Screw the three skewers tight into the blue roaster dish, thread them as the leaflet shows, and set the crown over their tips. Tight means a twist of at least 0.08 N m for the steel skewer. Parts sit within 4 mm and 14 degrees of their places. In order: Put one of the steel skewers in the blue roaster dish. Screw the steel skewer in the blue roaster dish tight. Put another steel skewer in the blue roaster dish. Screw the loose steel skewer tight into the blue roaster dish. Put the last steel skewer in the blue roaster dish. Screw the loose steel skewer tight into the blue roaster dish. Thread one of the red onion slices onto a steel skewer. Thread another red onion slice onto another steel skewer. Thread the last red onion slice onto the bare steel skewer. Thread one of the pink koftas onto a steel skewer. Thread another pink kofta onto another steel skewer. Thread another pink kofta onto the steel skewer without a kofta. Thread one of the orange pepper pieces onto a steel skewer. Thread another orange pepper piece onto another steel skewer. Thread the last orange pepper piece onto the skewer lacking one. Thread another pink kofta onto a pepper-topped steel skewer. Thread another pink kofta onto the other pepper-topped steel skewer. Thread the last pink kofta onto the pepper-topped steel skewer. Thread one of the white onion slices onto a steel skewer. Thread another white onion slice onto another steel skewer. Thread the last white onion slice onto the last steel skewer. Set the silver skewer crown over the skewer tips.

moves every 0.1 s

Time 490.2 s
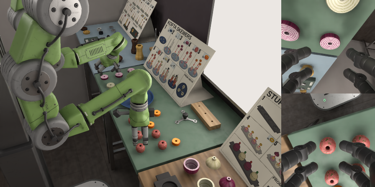C536 R495680426500600500491500600033t518475647i518524646m482525646r482475646e434622380 L450682553467583545418499442051t518534646i518467646m482467647r482533647e407624481

hold
hold
L495508504501500500500
L491516508
L490518509
L492516508
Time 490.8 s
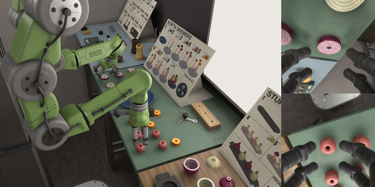C536 R495680426500600500491500600033t518475647i518524646m482525646r482475646e434622380 L447688556467582546418500442051t518534646i518467646m482467647r482533647e407625481

L493513507
L495510505
L497505503
hold
hold
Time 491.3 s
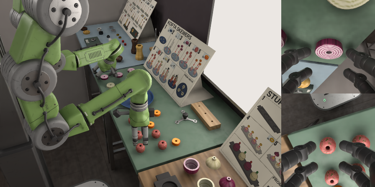C536 R495680426500600500491500600033t518475647i518524646m482525646r482475646e434622380 L445692558468583546418500442051t518534646i518466646m482467647r482533647e407626481

Lt500498501i500502501m500503500r500497500
L499501498t500492501i500508501m500509500r500491500
Lt500488500i500512500m500512500r500488500
Lt500489500i500513500m500511500r500489500
Li500506500m500506500r500494500
Lt500497499i500505499m500502499r500498499
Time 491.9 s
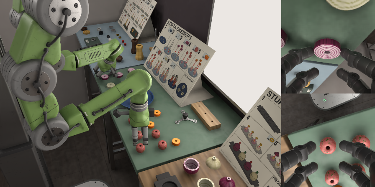C536 R495680426500600500491500600033t518475647i518524646m482525646r482475646e434622380 L445691558468582547418501442037t518525647i518471648m482478647r482522647e407626481

Lt500494497i500510496m500506497r500494497
Lt500490496i500516495m500510496r500490496
L499501500i500517495m500510496r500490496
Lt500489497m500507498r500493498
L499498500
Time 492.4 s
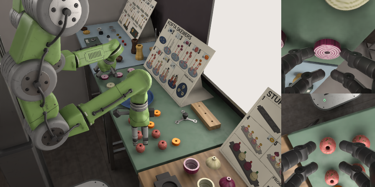C536 R495680426500600500491500600033t518475647i518524646m482525646r482475646e434622380 L445692558468583546418500442036t518524647i518473646m482488643r482512643e407626481

L500487499
L502474497500502500500t500491497i500513497m500498501r500501501
L509464490500509500500t500492498i500512498m500497502r500503502
L516460482500518501500t500491497i500513497m500498500r500502500
L523460475500526501500t500490497i500515496m500501499r500499499
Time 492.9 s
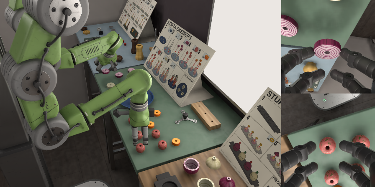C536 R495680426499600500491500600033t518475647i518524646m482525646r482475646e434622380 L449678554474583550411500454036t518524647i518472647m482488644r482512644e403624478

L528461470500530500500t500489497i500516496
L530461468500532500500
L530462469500533500500m500501500
L529465470500534500500
L529469471499533500500e484489501
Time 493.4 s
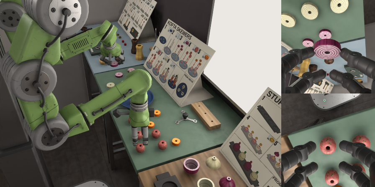C536 R495680426500600500491500600033t518475647i518524646m482525646r482475646e434622380 L465658538505582557400499510035t518524647i518473646m482490643r482510642e391619476

L530473470499532500500
L532477468500530500500
L532486468500528500500
L529497471499526500500
L522506480499518499500
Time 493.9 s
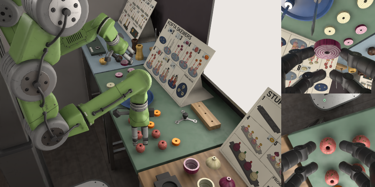C536 R495680426500600500491500600033t518475647i518524646m482525646r482475646e434622380 L481649522532583546418499558035t518524647i518473646m482490643r482510642e389617479

L513510488500508499500
L505508494
Lt501492498i500511498m500496502r500504502
L500501499499501500500t501495499i500507499m500493503r500507503
hold
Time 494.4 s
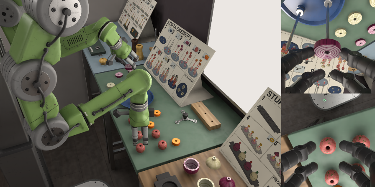C536 R495680426500600500491500600033t518475647i518524646m482525646r482475646e434622380 L485652519535583544423499564036t519524647i518472647m482487644r482513644e389618480

Lm500496501r500504501
hold
L499504501500500499500
L499509501
L499513500
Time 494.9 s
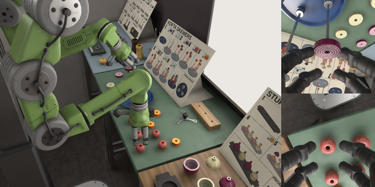C536 R495680426500600500491500600033t518475647i518524646m482525646r482475646e434622380 L485654519536583543423500564037t519525647i518472647m482483645r482517645e388618479

L500515500
L500523500
L500530500
L499535500
L499535500t499493498i500510498m500501500r500499500
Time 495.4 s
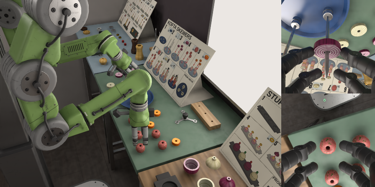C536 R495680426500600500491500600033t518475647i518524646m482525646r482475646e434622380 L485667519536583543423500564037t519525647i518472647m482483645r482517645e387620479

L500535500t499492497i500511497m500503499r500497499
L500534500t500491497i501512497m500504498r500496498
L499528499t500490497i501514497m500505498r500495498
L499520499t500490497i501515496m500505498r500495498
L499511500i501516496
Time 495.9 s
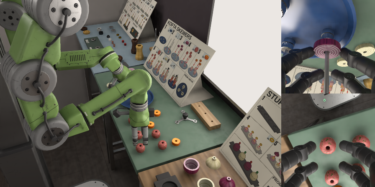C536 R495680426500600500491500600033t518475647i518524646m482525646r482475646e434622380 L485683519536583543423500564035t518524647i518473647m482488643r482512643e387622479

Lt500492498i501511498m500498501r500502501
Lt500495499i501508499m500494503r500506503
hold
Lt500496499i501506499m500497501r500503501
Lt500498500i500502500m500502499r500498499
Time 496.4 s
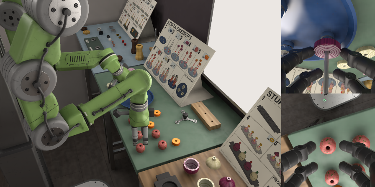C536 R495680426500600500491500600033t518475647i518524646m482525646r482475646e434622380 L485684519536583543423500564036t518524647i518472647m482484645r482516645e387622479

L500500500t500500499i500499500m500504498r500496498
Lt500501500m500502499r500498499
Lt500502499i500498499m500500499r500500499
Lt500502500i500498500m500498500r500502500
Lt500505500i500495500m500492501r500508501
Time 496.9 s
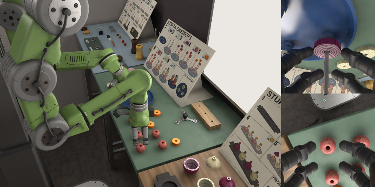C536 R495680426500600500491500600033t518475647i518524646m482525646r482475646e434622380 L485684519536583543423500564041t518526646i518470647m482486644r482514644e387622479

Lt500508500i500492500m500483502r500517502
Li500494499m500483502r500517502
Lt500504500i500498500m500487502r500513502
Li500502500m500493501r500507501
Lr500504501
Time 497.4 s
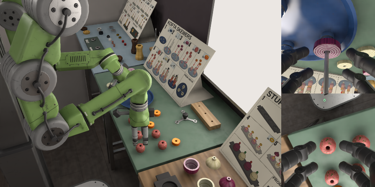C536 R495680426500600500491500600033t518475647i518524646m482525646r482475646e434622380 L485684519536583543423500564054t518534647i518464647m482469646r482531646e387622479

L500497499m500498500
L500484499
L499468500
L499453500
L500446502
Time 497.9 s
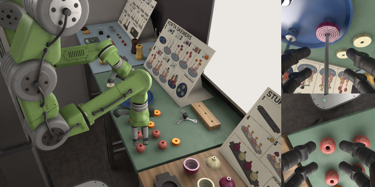C536 R495680426500600500491500600033t518475647i518524646m482525646r482475646e434622380 L485672519536582543423500564052t518534647i518466647m482466646r482534647e386620479

L499450510500498500500
L498463523500496500500
L497491538500494500500
L495519550501492501500
L489534555501491501500
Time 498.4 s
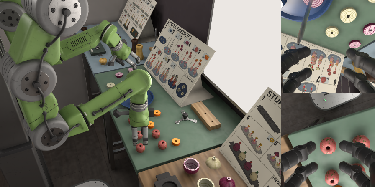C536 R495680426500600500491500600033t518475647i518524646m482525646r482475646e434622380 L483661534533583546419500558052t518534647i518466647m482466646r482534647e393620476

L482537553501490500500
L471537546501490500500
L463534537501490500500
L464526525501492500500
L470518514501494500500
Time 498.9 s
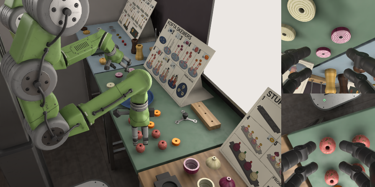C536 R495680426500600500491500600033t518475647i518524646m482525646r482475646e434622380 L471678555526583550411500545052t518534647i518466647m482466646r482534647e398623471

L482510506
hold
hold
hold
L502508505t500499500
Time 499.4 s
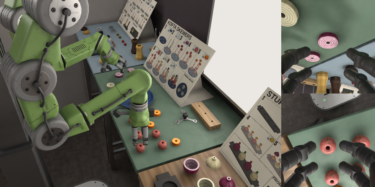C536 R495680426500600500491500600033t518475647i518524646m482525646r482475646e434622380 L465681558524582552409500542052t518534647i518466647m482466646r482534647e397623469

L505517510
L506520512
L505518510499500500500
L504514509
L503510506
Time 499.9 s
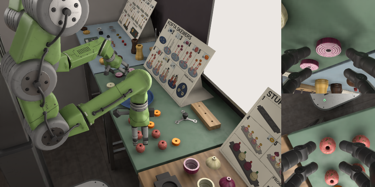C536 R495680426500600500491500600033t518475647i518524646m482525646r482475646e434622380 L467690563524583551409500542051t518533647i518466647m482466646r482534647e402625474

L501505503
hold
L499501500
Li500501500
Lt500497500i500503500m500502500r500497500
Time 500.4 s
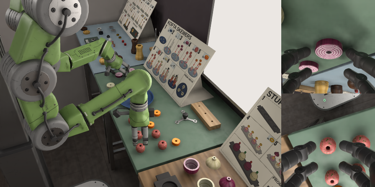C536 R495680426500600500491500600033t518475647i518524646m482525646r482475646e434622380 L468691564524583551409500542051t518533647i518466647m482466646r482534647e403625475

Lt500492500i500509500m500508500r500491500
Lt500488500i500512500m500512500r500488500
Lt500489500i500512500m500512500r500489500
Lt500498500i500501500m500505500r500495500
Lt500498499i500502499r500499500
Lt500494498i500508498m500503499r500496498
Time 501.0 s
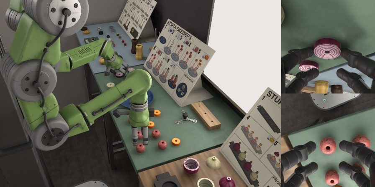C536 R495680426500600500491500600033t518475647i518524646m482525646r482475646e434622380 L468691564524583551409501542038t518525647i518471647m482478646r482522647e403625475

Lt500490497i500513497m500509497r500490497
L499501499t500489497i500517496m500512496r500487496
hold
Lt500490497i500518495
Li500517496
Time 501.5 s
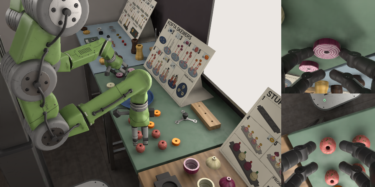C536 R495680426500600500491500600033t518475647i518524646m482525646r482475646e434622380 L468691564524583551409501542035t518523647i518472647m482489643r482510643e403625475

hold
L499499499
L499486498
L501471495t500491498i500515497m500498501r500502501
L505459484t500492498i500513497m500497501r500503501
L509455471t500491498i500515496m500498501r500502501
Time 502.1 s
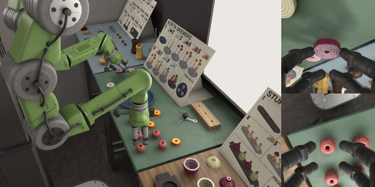C536 R495680426500600500491500600033t518475647i518524646m482525646r482475646e434622380 L469681561524583551409500542035t518523647i518472647m482488643r482510643e401624473

L512453460t500490497i500516496m500501500r500499500
L514454454t500489496i500517495r500498499
L515455452m500502499
L516455451500500500500
L516456450t500490497
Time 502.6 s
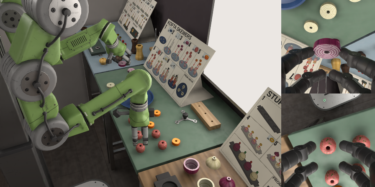C536 R495680426500600500491500600033t518475647i518524646m482525646r482475646e434622380 L475660540524582552409500542035t518523647i518472647m482489643r482509643e392620475

L517460449e504490521
L518469444
L518482441
L517500445
L515514452
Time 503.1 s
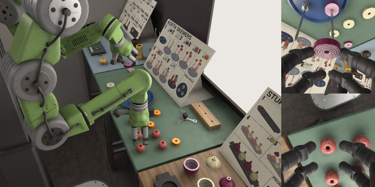C536 R495680426500600500491500600033t518475647i518524646m482525646r482475646e434622380 L484645510524582552409500542035t518523647i518472647m482490642r482509643e397617485

L510520467
L505519481
L502512492
Lt500492498i500512497m500496502r500504502
Lt500495499i500509498m500493503r500507503
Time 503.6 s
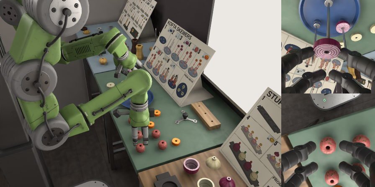C536 R495680426500600500491500600033t518475647i518524646m482525646r482475646e434622380 L488652500523582552409500542035t518523647i518472647m482489643r482509643e400619486

L499500500r500507502
hold
L499504500
L498508500
L499512500
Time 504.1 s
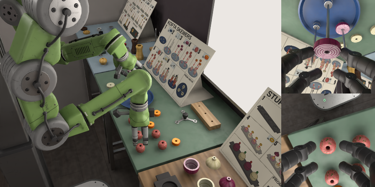C536 R495680426500600500491500600033t518475647i518524646m482525646r482475646e434622380 L487654500523583551409500542036t518524647i518472647m482483645r482516645e400619486

L499515500
L499522500
L499530500
L499535499t500493498i500510498m500501500r500499500
L499536499t500492498i500511497m500502499r500498499
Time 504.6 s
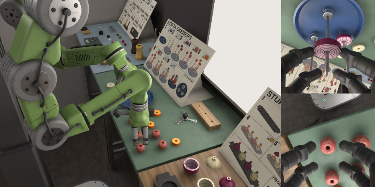C536 R495680426500600500491500600033t518475647i518524646m482525646r482475646e434622380 L487665500523582552409500542036t518524647i518472647m482483645r482516645e398622486

L499536500t500491498i500513497m500503499r500496499
L499535500t500490497i500514496m500504498r500495498
L499528500t500490497i500516496m500505499r500495499
L499520499t500489496i500517495m500505498r500495498
L499510500r500497499
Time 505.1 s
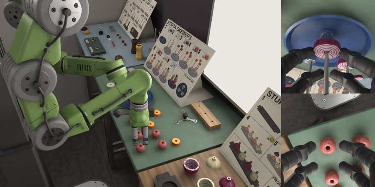C536 R495680426500600500491500600033t518475647i518524646m482525646r482475646e434622380 L487683500523582552409499542035t518523647i518472647m482488644r482511643e398624486

Lt500492498i500513497m500498501r500502501
Lt500495499i500509498m500493502r500507503
hold
Lt500496499i500507499m500497501r500503501
L500500500t500498500i500502500m500502500r500498499
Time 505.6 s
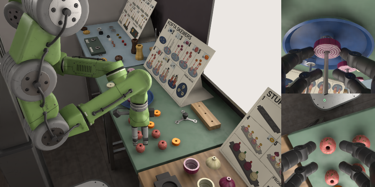C536 R495680426500600500491500600033t518475647i518524646m482525646r482475646e434622380 L487684500524583551409500542036t518524647i518472647m482484645r482515645e398624486

Lt500500499i500499500m500504499r500496498
Lt500501500i500499500m500503499r500497499
Lt500502499i500498499m500500499r500500499
Lt500502500i500498500m500498500r500502500
L499500500t500505500i500495500m500492501r500508501
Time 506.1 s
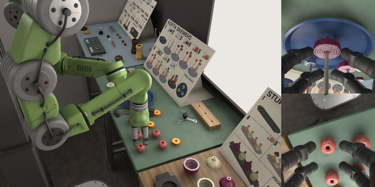C536 R495680426500600500491500600033t518475647i518524646m482525646r482475646e434622380 L487684500524583551409500542041t518526647i518470647m482486644r482513643e398624486

Lt500509500i500491500m500483502r500518502
Lt500507499i500494499m500483502r500518502
Lt500504500i500498500m500487502r500514502
Li500502500m500493501r500508501
Li500503500
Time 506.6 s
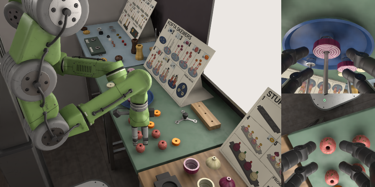C536 R495680426500600500491500600033t518475647i518524646m482525646r482475646e434622380 L487684500524583551409500542055t518534647i518463647m482469646r482531646e398624486

L500498500m500498500
L500485500
L500470500
L499456499
L499448500
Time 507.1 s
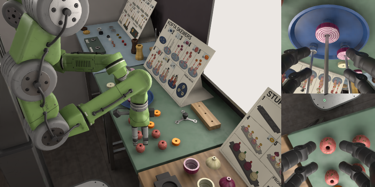C536 R495680426499600500491500600033t518475647i518524646m482525646r482475646e434622380 L487673500524583551409500542052t518534647i518466647m482466646r482533646e397623487

L499445505
L499449514500498501500
L498467534500496501500
L498487552501494500500
L496506561501493500500
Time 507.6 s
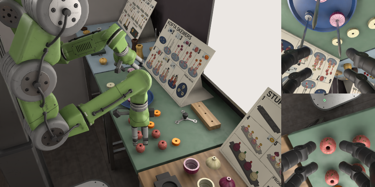C536 R495680426500600500491500600033t518475647i518524646m482525646r482475646e434622380 L486653513522583551408500538052t518534647i518466647m482466646r482534646e398620484

L496518562501493500500
L496526559501493500500
L496530557501493500500
L496532556501493500500
L496533555501494500500
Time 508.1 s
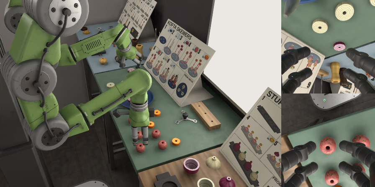C536 R495680426500600500491500600033t518475647i518524646m482525646r482475646e434622380 L484666544514583554404499526052t518534647i518466647m482466646r482534646e405623481

L496533554501494499500
L496531552501494499500
L496525542501495499500
L497518530501496500500
L498510515
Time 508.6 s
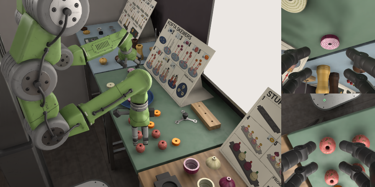C536 R495680426500600500491500600033t518475647i518524646m482525646r482475646e434622380 L483681567509583555402500517052t518534647i518466647m482466646r482534646e415625487

L499503504
L499499500
hold
hold
hold
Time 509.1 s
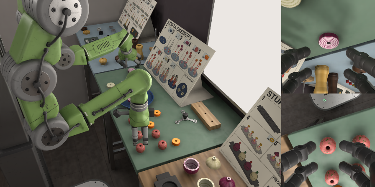C536 R495680426500600500491500600033t518475647i518524646m482525646r482475646e434622380 L483681569509582556401499517052t518534647i518466647m482466646r482534646e416625487

L500508505i500501500
L501517511499500499500
L501519512
L501517511
L501514509
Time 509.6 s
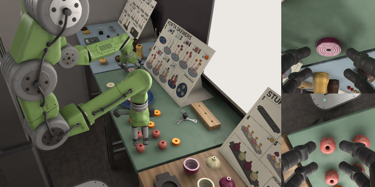C536 R495680426500600500491500600033t518475647i518524646m482525646r482475646e434622380 L483690574509583555401500517052t518534647i518466647m482466646r482534646e419626490

L500510507
L499505503
hold
L499501499
hold
Lt500497499i500503500m500503500r500498500
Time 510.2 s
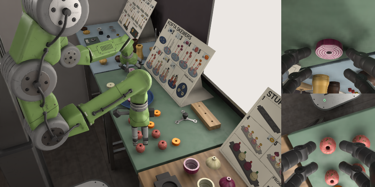C536 R495680426500600500491500600033t518475647i518524646m482525646r482475646e434622380 L484692576510583555401501517051t518534647i518467647m482466646r482534646e420626492

Lt500491499i500508500m500508500r500492500
Lt500488500i500512500m500512500r500489500
L498501500t500489500i500512500m500511500r500489500
Lt500499499i500504499m500503499r500497499
Lt500496498i500509497m500505498r500495498
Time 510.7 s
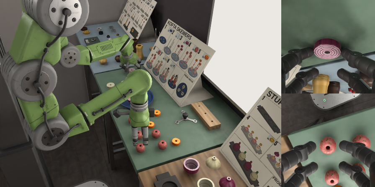C536 R495680426500600500491500600033t518475647i518524646m482525646r482475646e434622380 L484691576510583555401501517039t518526647i518471647m482478646r482523646e420626492

Lt500493497i500515495m500508496r500492497
Li500514497
Lt500490498i500515497m500508498r500492498
Lt500489498
hold
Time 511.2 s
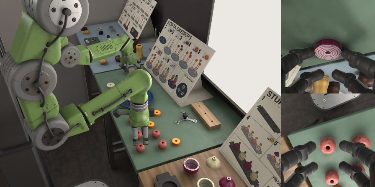C536 R495680426500600500491500600033t518475647i518524646m482525646r482475646e434622380 L484692576510583555401501517037t518526646i518473646m482487643r482514643e420626492

Lr500499500
L499501499
L499499499
L499488498
L500474495t500492498i500513497m500498501r500502501
L504463484501497500500t500493498i500512497m500496501r500503501
